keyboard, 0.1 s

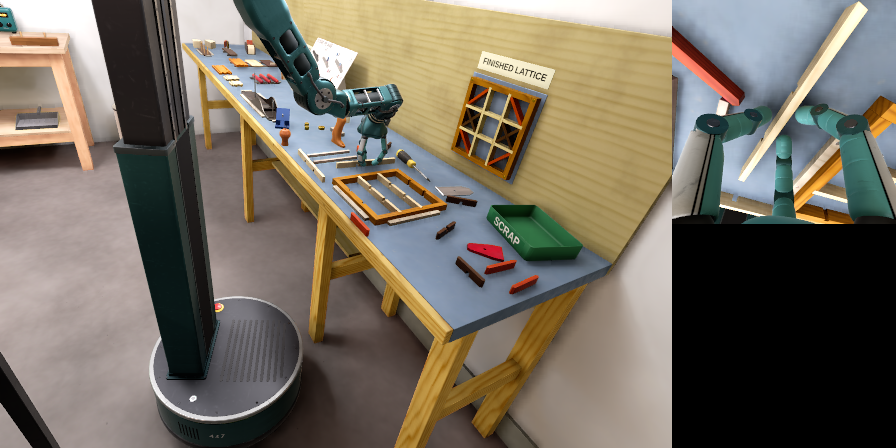R 160 511 1192, 0 100 0, 39 0 -92, 31, tips 0 -24 152, 20 12 152, -21 12 152. Base. Camera 1393, 5 55 83, 100 -10 0

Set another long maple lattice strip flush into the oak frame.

> x20 thumb 0 8 -2 index -4 -2 0 middle 4 -2 0
